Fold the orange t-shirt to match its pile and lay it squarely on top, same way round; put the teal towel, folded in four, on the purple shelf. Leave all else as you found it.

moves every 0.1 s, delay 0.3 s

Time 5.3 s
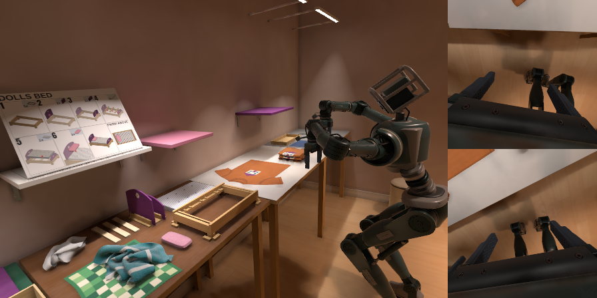C514 R654593636500600500575500566110e721550667 L612611568499600501575500566110e609569494

hold
R500497500 L500497500
R500491500e500491500 L500491500e500491500
R500482500e500482500 L500482500e500482500
R500475500e500476500 L500475500e500476500
R500473500e500475499 L500473500e500476500
R500474500e500476499 L500475500e500477500
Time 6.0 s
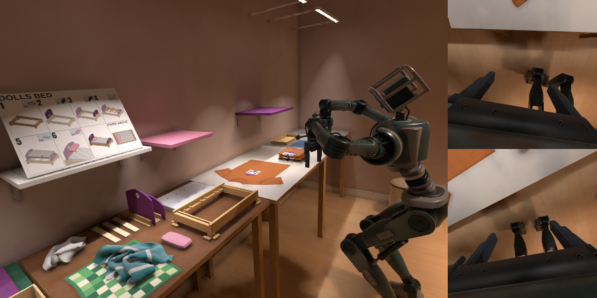C514 R654589636500600500575500566110e721547667 L612607568499600501575500566110e609565494

R500478500e500478500 L500478500e500478500
R500482500e500480501 L500482500e500479500
R500489500e500485502 L500488500e500484499
L500496500
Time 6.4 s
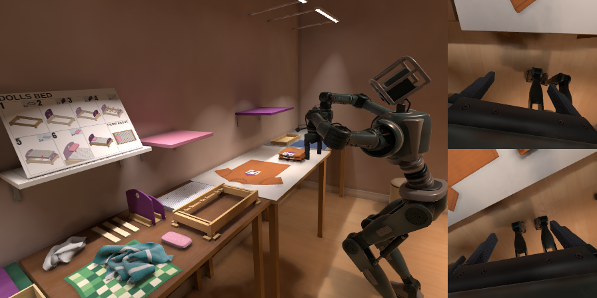C514 R654578636500600500575500566110e721537667 L612596568499600501575500566110e609555494

hold
hold
hold
hold
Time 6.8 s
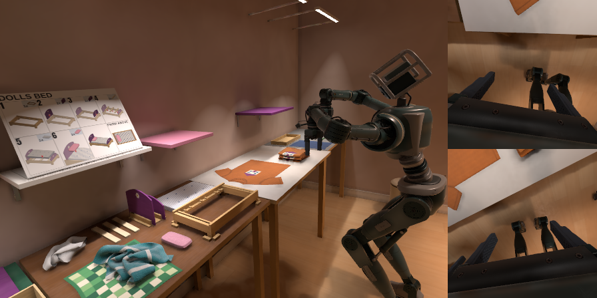C514 R654576636500600500575500566110e721533667 L612594568499600501575500566110e609551494

B503502501
B510506506
B521513512
B533521518
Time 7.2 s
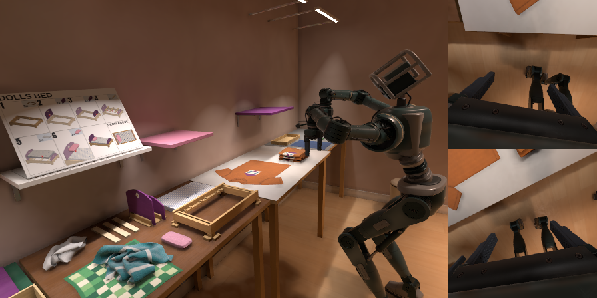C514 R654575636500600500575500566110e721533667 L612593568499600501575500566110e609551494

B542527523
B549532527
B553534529
B555535530
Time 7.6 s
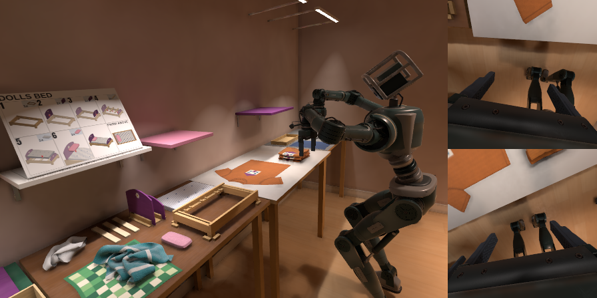C514 R636575637500600500572500570110e702533671 L598593567499600501572500569110e598551493

B554535530
B551533528
B545529525
B537524520
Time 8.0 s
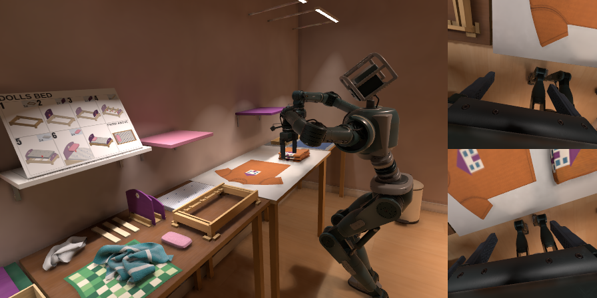C514 R604576636500600500565500576110e667533675 L572593563499600501566500575110e579551489

B527517515
B516510509
hold
hold
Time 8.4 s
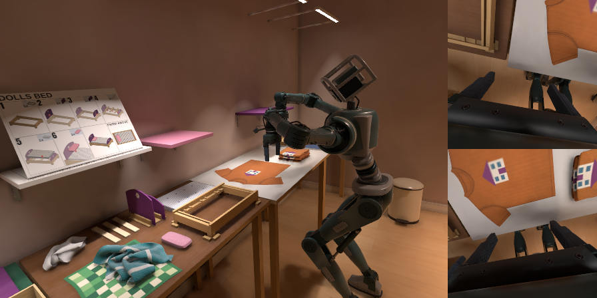C514 R581576633500600500561500580110e641533676 L553594558500600501561500579110e565551485

hold
hold
hold
hold
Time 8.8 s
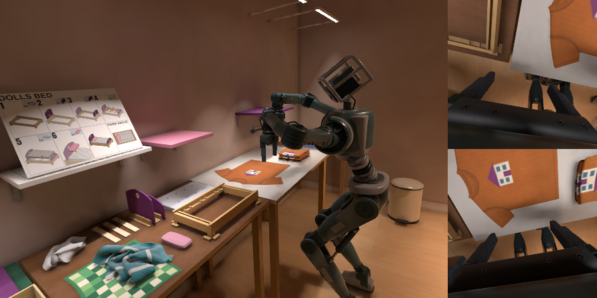C514 R580575633500600500560500580110e639533676 L552593558499600501561500580110e564551484

hold
R502502505500504500460 L498500505500496500460
R503504512500508500460 L495501511500492500460
R505507519500512500460 L492502518500487500460
R506509524500516500461 L489504522500484500463
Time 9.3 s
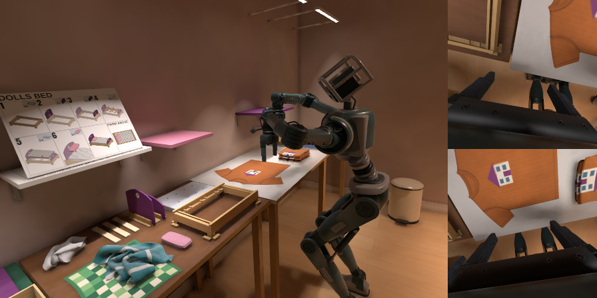C514 R579575633500600500560500580110e640533677 L552593558499600501560500580110e563551485

R507511525500518500500 L488505523500482500500
R506513525500518500500 L489506523500482500500e488490522
R506515523500518500500 L489508523500482500500
R506517523500518500500 L489510522500482500500
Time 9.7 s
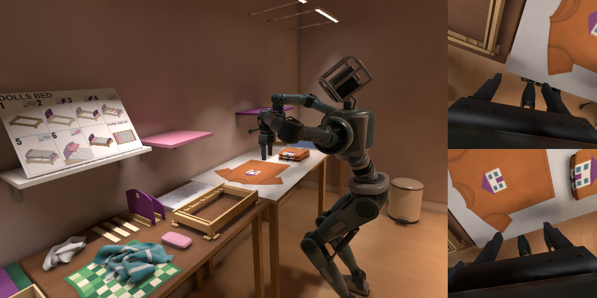C514 R581578639500600501572500569080e643534681 L549594564499600500546500589079e560546490

R505518522500518500500 L490511521500482500500
R505519522500518500500 L490512520500482500500
R504520521500518499500 L490513519500482501500
R504521520500518499500 L490514519500482501500
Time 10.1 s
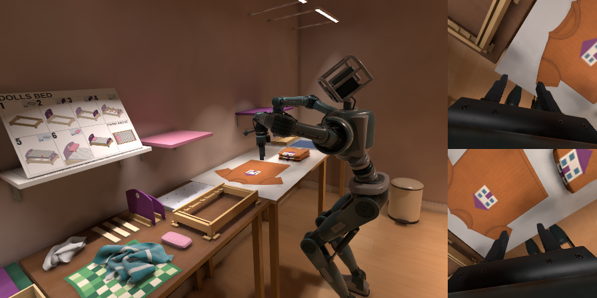C514 R584585651499600500589500545059e650538688 L544598575500600500518500598060e555541502

R503522519500518500500e509506508 L491515518501482500500
R503523518500518500500 L491516518501483500500
R503524517500518500500 L491516517500483500500
R503525517500518500500 L491517516500482500500
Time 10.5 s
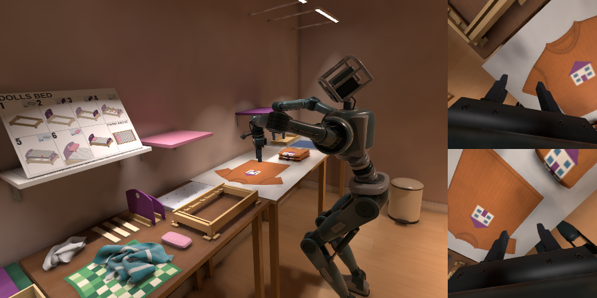C514 R586593659500600500598500520059e654541692 L540604583500600499492501600060e551540511

R502525517500518500500 L491517516500482500500e492510518
R501525515500517500500 L492517515500482500500
R500526514500518500500 L492519515500482500500
R501528514500518500500 L492520514500482501500
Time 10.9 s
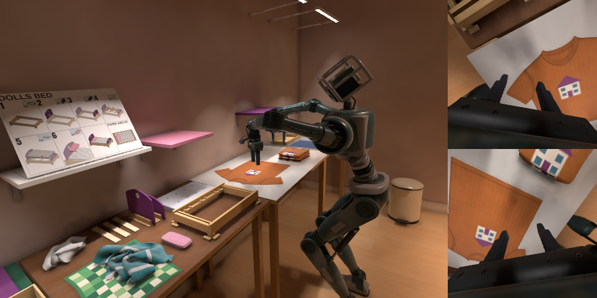C514 R587604667500600500600500494059e657546695 L536611590500600500467500594060e548541519

R500531513500518500500 L492524513500482501500
R500534512500518500500 L492527512500482500500
R499537512501518500500e497513501 L493530512500482500500
R500538511501517500500 L494530511500483501500
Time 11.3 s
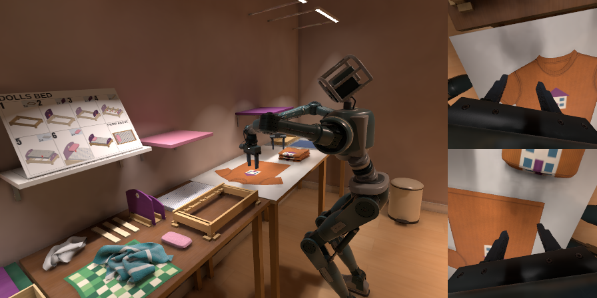C514 R587615673500600500595500468059e658551696 L533619597500600499444500583060e546545527

R499532508500514500500 L495526508500486501500
R500523505500510501500 L496519505501490500500
R499511503500505501500 L498510503501495500500
R500504501500502500500 L499503501500498500500
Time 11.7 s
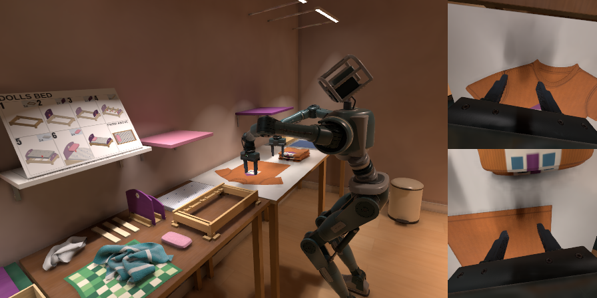C514 R587630677501600500584500445059e657557697 L530631601500600499425500566060e544550534

hold
L500500500
hold
hold
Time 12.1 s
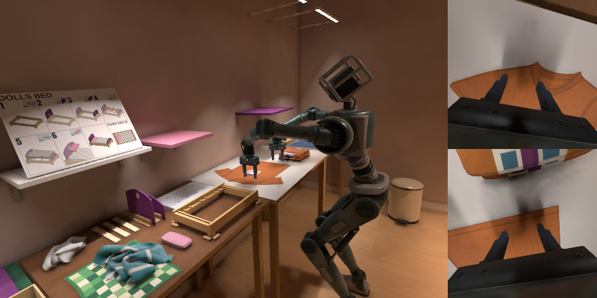C514 R587635678500600500580500439059e656559697 L529635603500600500420500560060e544551535

hold
L501500500
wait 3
R503502500 L502502500
R505505500 L505504500
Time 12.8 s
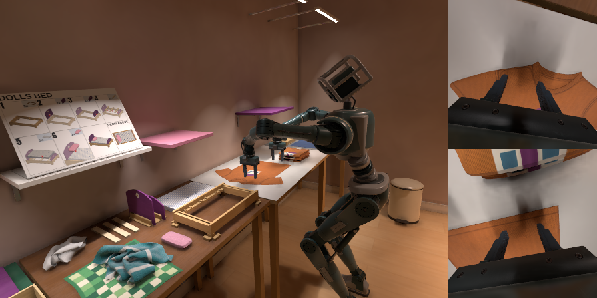C514 R587635678500600500580500440059e656559697 L530635603500600500420500560060e544551535

R508508501 L507508499
R509511501 L507511499
R507513501 L506513499
R504513500 L504513500
R502511500 L502511500
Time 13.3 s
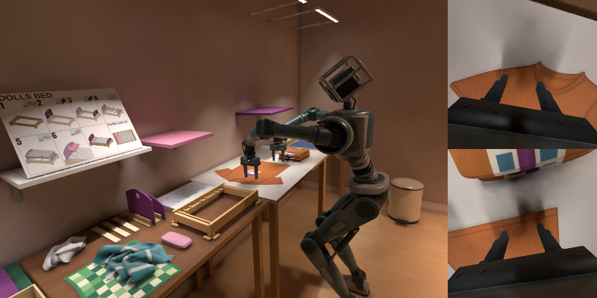C514 R589637678500600500580500440059e658560698 L532637602500600500420500560060e544552535

R501508500 L500508500
R500504500
L500502500
hold
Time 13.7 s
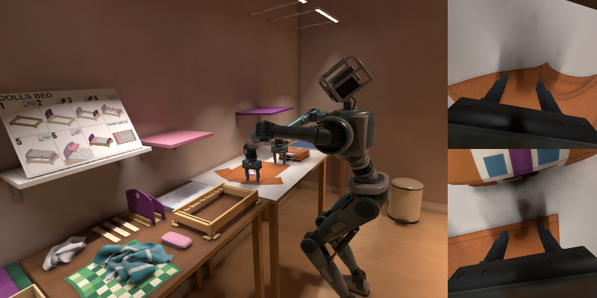C514 R591642679500600500580500440059e659562698 L533642602500600500420500560060e543554536

hold
R500502500 L500502500
R500504500 L500503500
L500503500
hold
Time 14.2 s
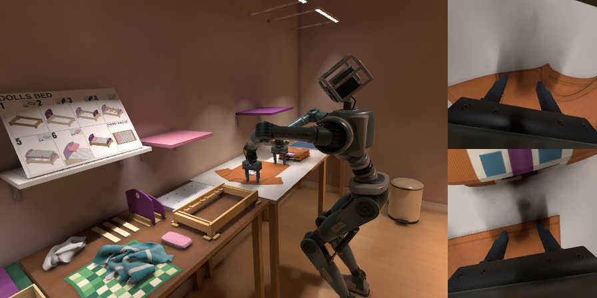C514 R591643679500600500580500440059e659562698 L533643602500600500420500560060e543555536

hold
R500503500500500500490 L500502500500500500490
R500503500500500500490 L500502500500500500490
R500503500500500500490 L500502500500500500490
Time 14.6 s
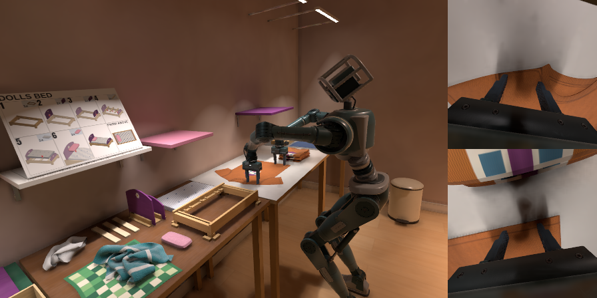C514 R591643679500600500580500440059e658562698 L533643602500600500420500560060e543555536

R500503500500500500490 L500502499500500499490
R500503500500500500490 L500502499499500499490
R500503500500500499490 L500502499499500500490
R501503500500500499490 L500502499499500500490
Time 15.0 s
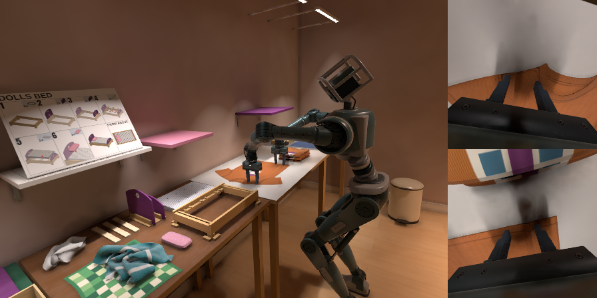C514 R590643679499600500580501439040e658562698 L533643602500600501420499560041e543555536

R501503500500500500490 L501502499500500499490
R501503500500500500490 L500502499500500499490
R500503501500500500490 L500502499500500500490
R500503501500500500490 L500502499499500500490
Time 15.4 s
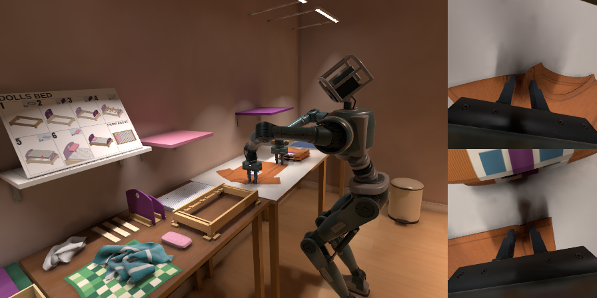C514 R590643678500600500579500439021e658562698 L533643602500600500420500560022e543555536

R501503500499500500494 L501502499499500500494
R501503500500500499495 L500502500499500499495
L500502500
hold
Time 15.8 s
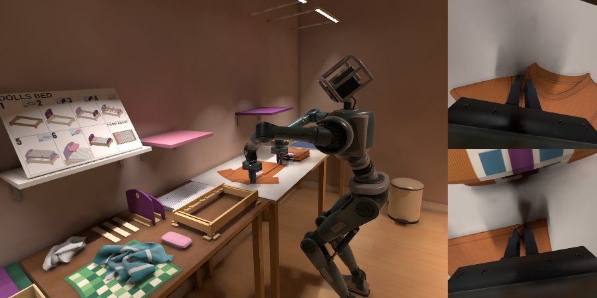C514 R590643678499600500579501439005e659562698 L533643602499600500420499561006e543555536

L500502500500500500500
R500503501499499500490 L500502500500500500490
R500502500 L500501499
R500495500500500500500 L500494499
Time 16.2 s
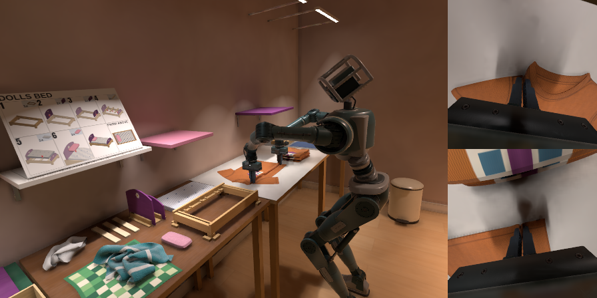C514 R590643678500600500579500439005e658562698 L533643602500600500420500561006e543555536

R500486500 L500484499
R501473499 L500471499
R501464497 L501464497
R502461496e506478500 L502461496e505480488
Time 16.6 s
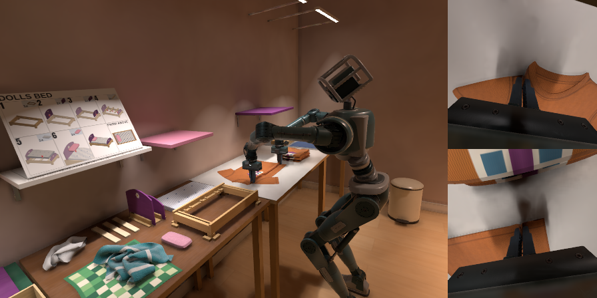C514 R590641678500600500580500440004e659561698 L533641602500600500420500561005e543554535

R502460495500500500500 L503460495500500500500e505481488
R504461494 L504460494500500501500e506482486
R505461493501500501500 L505461493501500501500e507482484
R507462491 L507462491501500501500
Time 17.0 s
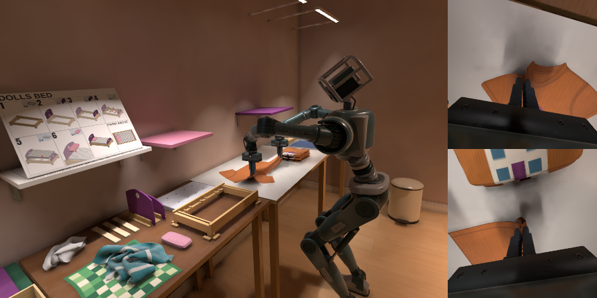C514 R591625677499600500580501440004e662553698 L534625601500600500420500560005e545547530

R508460489501500501500 L508461489501500501500
R509462489501500501500 L509462488
R510462488 L510463488500500501500
R511464488500500501500 L511464488500500502500
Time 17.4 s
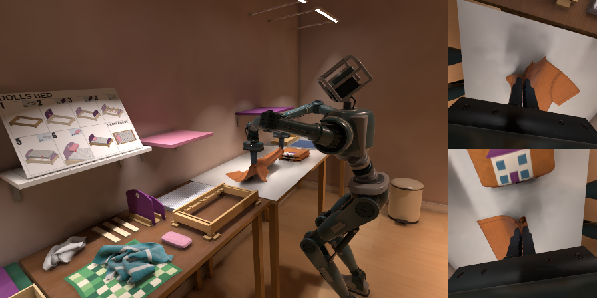C514 R594609673498600502580503440004e665545698 L536608597498600502420497560005e548540523

R512464487501500501500 L512464487501500502500
R513466486501500502500 L513466486502500502500e510490483
R514466485502500502500 L514467486502500502500e511490482
R515467485502500503500 L515467485502500502500e511492482
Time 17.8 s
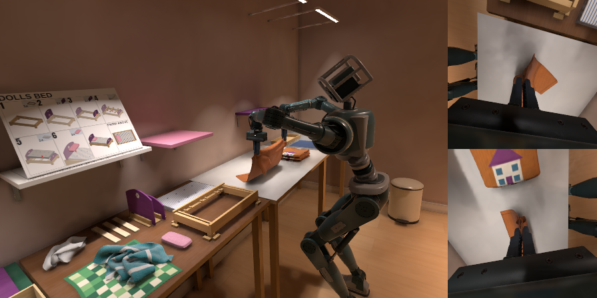C514 R599593668496600503580505440004e669539697 L541593592495600503420494560005e551536515

R516467484502500503500 L517467483502500502500
R518468482502500503500e513481494 L518468482502500503500
R519469481502500503500 L520470482501500503500
R521471481502500502500 L520471481502500503500
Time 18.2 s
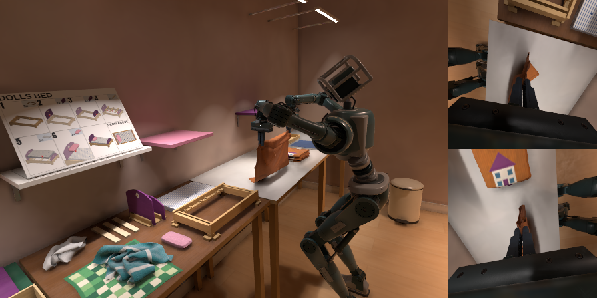C514 R605579662491599506579511440004e674532696 L547579585492599507421490560005e556533507

R521473481502500502500 L521472481502500503500
R522474480502500502500 L522474480502500503500
R523475479502500502500 L523476480501500502500
R525477479501500502500 L524478480501500502500
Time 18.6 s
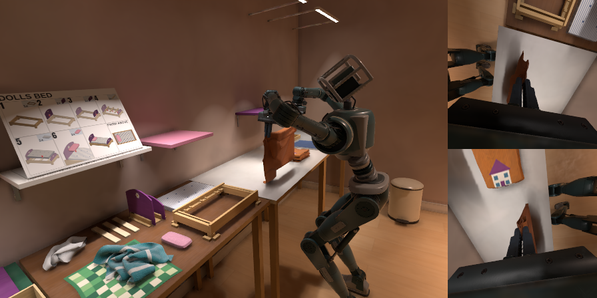C514 R613567654487599510579516441004e679525693 L556567577487599510421484560005e560532499

R525480479501500502500e514486491 L525480480501500502500
R521484483e513488492 L522484483
R516489487501500501500 L516489487
R508495493 L508495493500500500500
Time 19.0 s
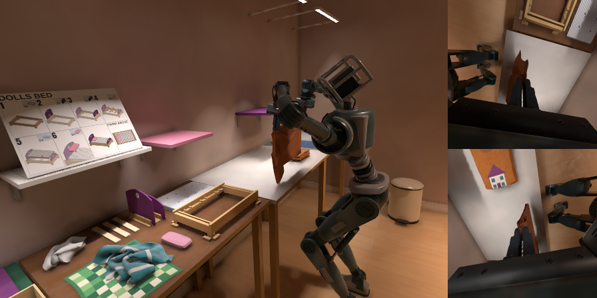C514 R623557645484598512578520441004e685519690 L566557568484598512422480559005e564532493

hold
R500500500 L500500500
Le503497498
hold
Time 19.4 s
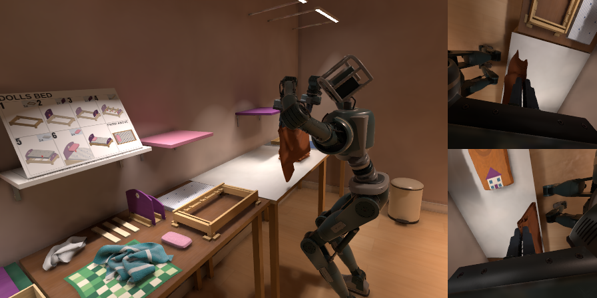C514 R628555641483598513578521441004e687517688 L570555565484598512422479559005e566532491

hold
hold
hold
hold
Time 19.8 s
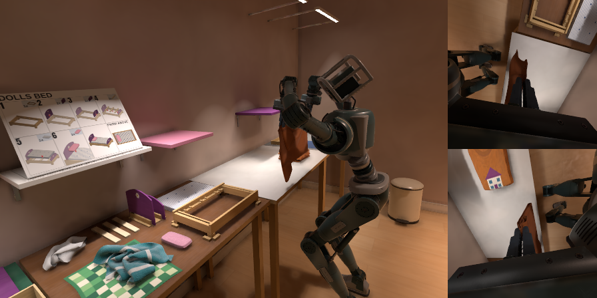C514 R628555641483598513578521441004e687517688 L570555565484598512422480559005e567532491

hold
hold
hold
hold
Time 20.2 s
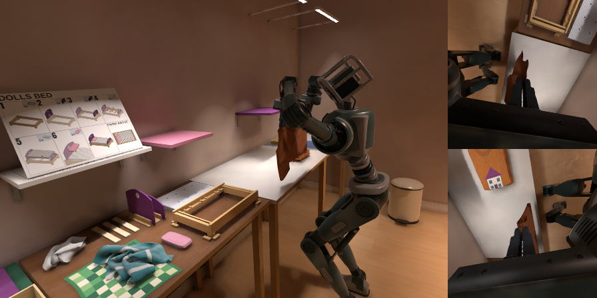C514 R628555641483598513578521441004e687517688 L570555565484598512422480559005e567532491

hold
hold
hold
hold
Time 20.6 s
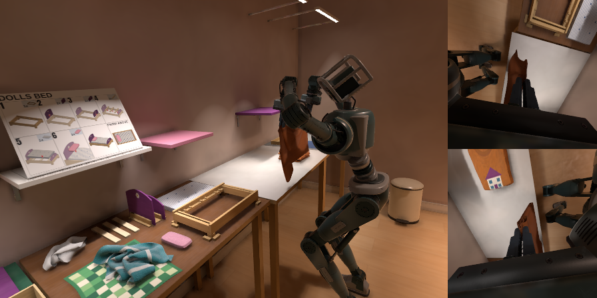C514 R628555641483598513578521441004e687517688 L570555565484598512422480559005e567532491

hold
hold
hold
hold
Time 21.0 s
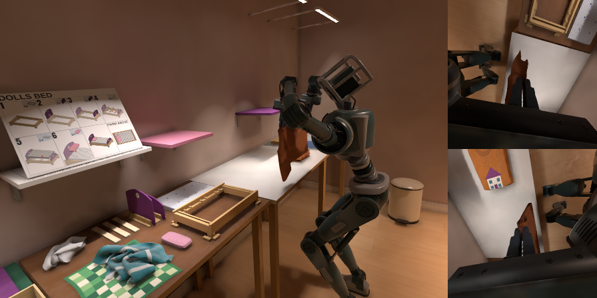C514 R628555641483598513578521441004e687517688 L570555565484598512422480559005e567532491

hold
hold
hold
hold
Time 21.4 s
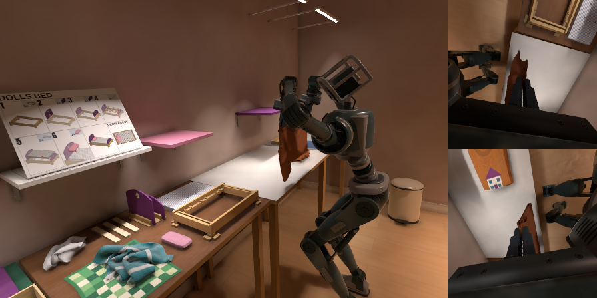C514 R628555641483598513578521441004e687517688 L570555565484598512422480559005e567532491

hold
hold
hold
hold
hold
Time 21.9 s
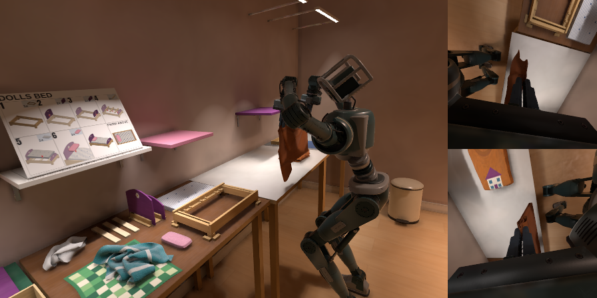C514 R628555641483598513578521441004e687517688 L570555565484598512422480559005e567532491

hold
R500507500 L500507500
R499515501499500499500 L500514501
R497521502 L498521502499500499500
R495523504499500498500 L494524504499500498500
R488522509499500498500 L487522509499500498500
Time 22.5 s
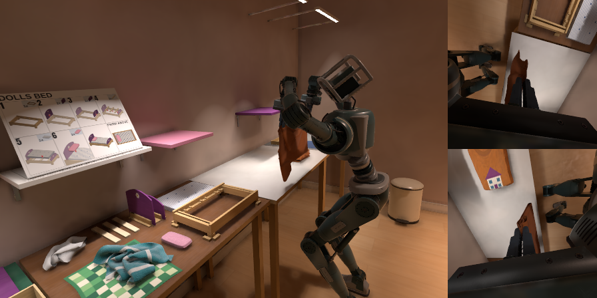C514 R628556641483598513578521441004e686518689 L570556565484598512422480559005e566533490

R481520514498500498500 L480519514499500498500
R477518517498500498500 L478517517498500498500
R478518517498500498500e490509504 L478518516498500498500
R479517516499500498500 L479518515499500498500
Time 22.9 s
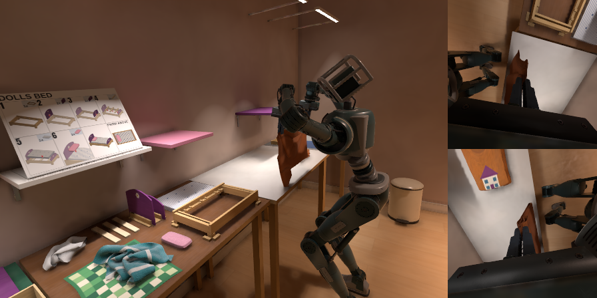C514 R624565644486598511579517441004e683523692 L566565568486598511421483559005e563535492

R480517515499500498500 L480518515499500498500
R480518515499500498500 L480518515499500498500
R481519515498500498500 L480518515498500498500e493497514
R481519514 L480518514e493498514
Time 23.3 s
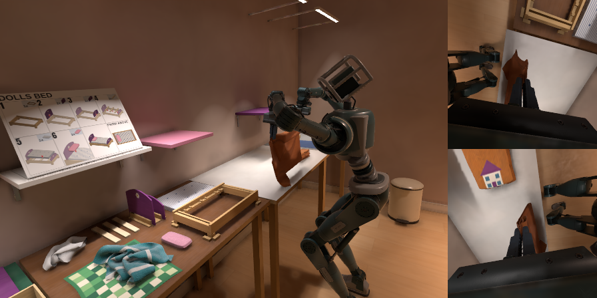C514 R615573651490599508579513440004e678527693 L557573574490599508421487560005e560535498

R481519514499500499500 L480518514499500499500e492499515
R480519515499500499500 L480520514499500498500e492500515
R480520515499500499500 L481520514
R481520514499500499500 L481520514
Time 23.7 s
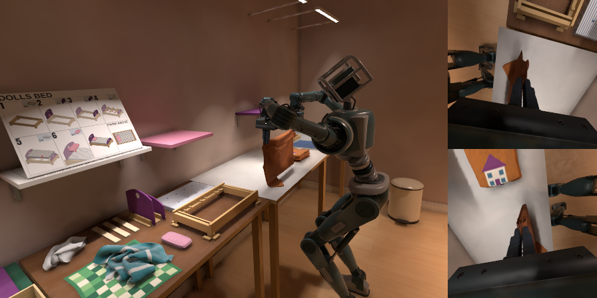C514 R607581657493600505580509440004e673531695 L549581581492600505421491560005e556535504

R481520514 L481519514499500499500
R481521515500500499500 L481520514
R481521514499500499500 L481520515
R482520514499500499500 L481521514500500499500
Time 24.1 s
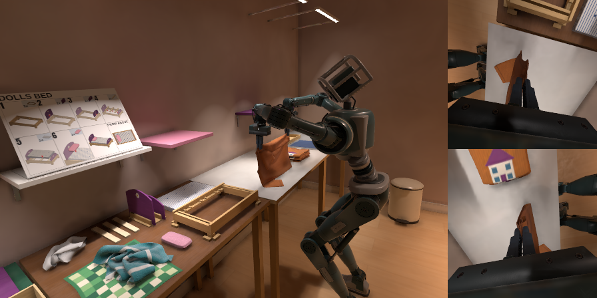C514 R599589663495600504580507440004e668536696 L541589587495600504420493560005e553536511

R482521514 L481521513499500499500
R482522514500500499500 L481522513499500499500
R482521513e484509496 L482521513
R482521513499500499500e485509496 L483521513
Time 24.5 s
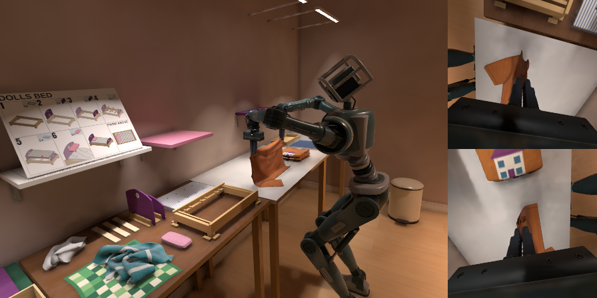C514 R591598669496600503580505440004e662541695 L533598593497600503420496560005e550538519

R482522513 L483522513500500499500
R483523513 L482523513499500499500
R483523513500500499500 L482523513
R483523513 L483522513e496509522
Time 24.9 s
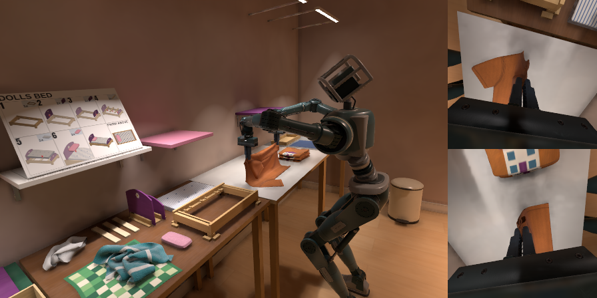C514 R583607675498600501580503440004e656546694 L526607598498600502420497560005e547542527

R483523513 L483522513500500500500e497509522
R483523513500500500500 L483523512499500499500
R483523513 L483524512
R484523512 L484524512
